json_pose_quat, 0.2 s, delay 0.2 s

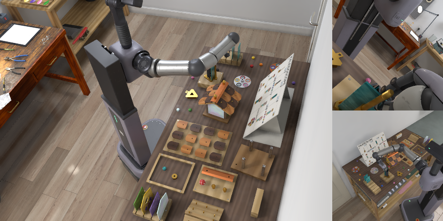R 417 -291 151, -12 -2 -99, -46 89 4, 0, tips 13 34 104, 20 45 105, 6 46 105, -9 34 48. Base. Camera -558 -1381 1527, 31 56 -77, 78 -61 -13
{"arm": {"position": [0.417, -0.291, 0.151], "rotation": [0.062, 0.239, -0.969, -0.006], "gripper": 0.000, "thumb": [0.013, 0.034, 0.104], "index": [0.020, 0.045, 0.105], "middle": [0.006, 0.046, 0.105], "ring": [-0.009, 0.034, 0.048]}, "base": [0.000, 0.000, 0.000]}

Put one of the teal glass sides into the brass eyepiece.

{"arm": {"position": [0.416, -0.291, 0.148], "thumb": [0.014, 0.043, 0.101], "index": [0.019, 0.040, 0.103], "middle": [0.006, 0.042, 0.103], "ring": [-0.009, 0.033, 0.048]}}
